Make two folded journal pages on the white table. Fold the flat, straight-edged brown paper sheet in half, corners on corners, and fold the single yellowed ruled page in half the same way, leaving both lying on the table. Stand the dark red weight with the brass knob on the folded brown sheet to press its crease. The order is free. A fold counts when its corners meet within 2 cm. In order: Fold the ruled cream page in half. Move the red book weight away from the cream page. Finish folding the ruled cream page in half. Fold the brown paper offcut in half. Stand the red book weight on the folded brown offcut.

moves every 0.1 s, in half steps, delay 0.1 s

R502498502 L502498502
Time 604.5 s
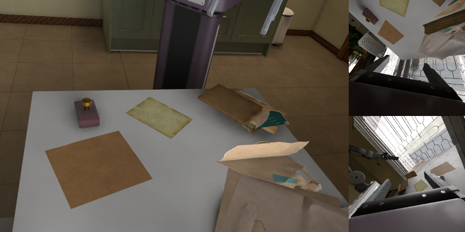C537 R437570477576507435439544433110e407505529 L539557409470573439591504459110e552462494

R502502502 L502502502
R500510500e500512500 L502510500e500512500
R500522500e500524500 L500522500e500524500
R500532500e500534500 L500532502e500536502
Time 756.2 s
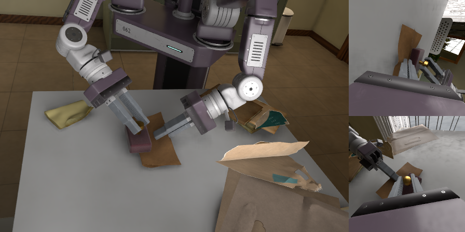C537 R497628398572557460451500413027e457566484 L506639403421558478444418485001e556542446

hold
hold
L496498501502502498510
L494494501
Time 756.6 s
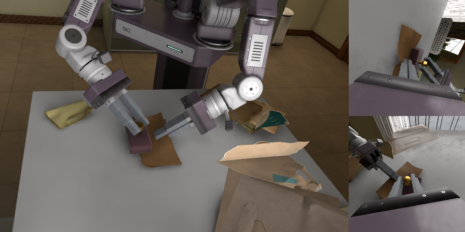C537 R497629398572557460451501413027e457567484 L506639403421558478444418485001e557543446

L494490501500500500500
L501494504
L515492505
L530492509
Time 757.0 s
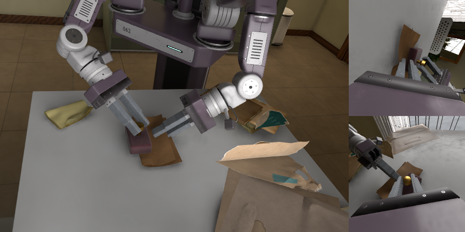C537 R497629398571557459451500413027e457566484 L506637403422558479444419484011e556542447

R501502504500500500500 L538492510
L538492510
L536488510
L532482511
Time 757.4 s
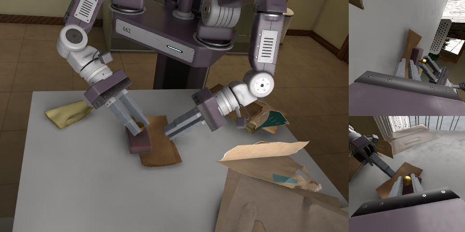C537 R497629398571557459451499413027e457566484 L514636405422558478444419485011e561540449

L522472508
L511466504
L503478504
L500492502
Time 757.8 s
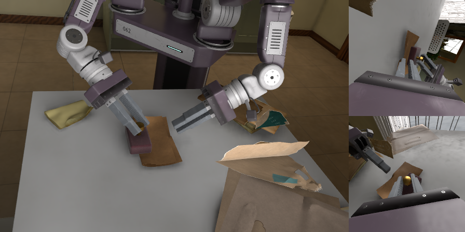C537 R497629398571557459451500413027e457566484 L518630406422558478444419485011e563537452

hold
hold
L487506508501500494497
L474514513502500487495
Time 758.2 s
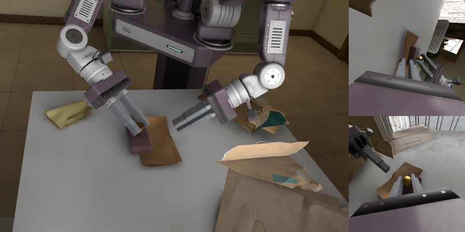C537 R497629398571557459451499413027e457566484 L518631406422559479443419484011e563536453

L470518515504500485500
L472518515504500485495
L474520513502500487500
L477522510502500489500
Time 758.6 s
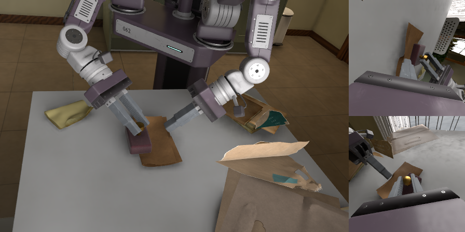C537 R497629398571557459451499413027e457566484 L512635408428567480435426483000e557534453

L485522507
L492518503
R500494502 L498510502
R501484504
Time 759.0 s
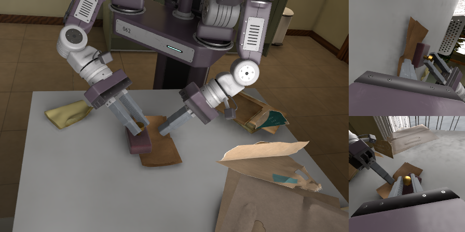C537 R497629398571557459451500413027e457566484 L509639409431570481433428482000e554535452

R503478504
R507474503
R513478506
R516486507
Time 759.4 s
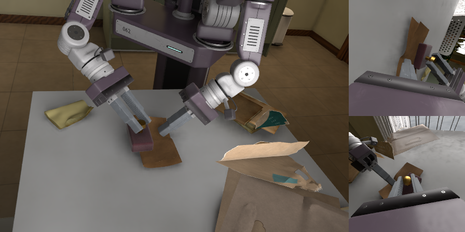C537 R498627398571558460451500413027e458564485 L509639409431570481433428482000e554535452

R514494508
R507502505
R503506506
R501506504
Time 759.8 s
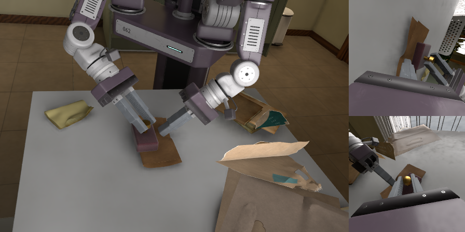C537 R501628399571558460451500413027e460563485 L509639409431570481433428482000e554535452

R499504504
R499504504
hold
hold
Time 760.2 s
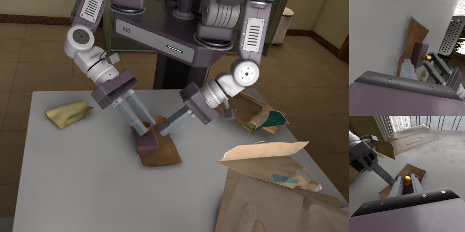C537 R501629399571557459451500413027e460564484 L509639409431570481433428482000e554535452

R500502502500500500528 L500494502
R500498502500500500538 L502484502
R498496502 L509470505
R496494503 L515460505500500500518
